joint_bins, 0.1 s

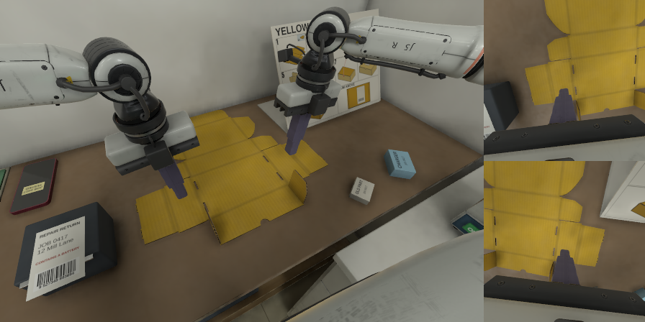R joints 99 60 -96 101 -81 88 -143, 457 -296 69, -1 9 -100, 7 -99 -9, 0. L joints 107 12 -105 92 -72 74 -101, 437 -14 68, 0 -8 -100, 7 -99 8, 0. Torso joints 292. Base. Camera 144 -31 441, 63 -27 -73, -39 -92 0

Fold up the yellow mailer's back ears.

125 118 129 104 128 128 114 0 124 129 128 114 128 131 114 1 128 128 128 128
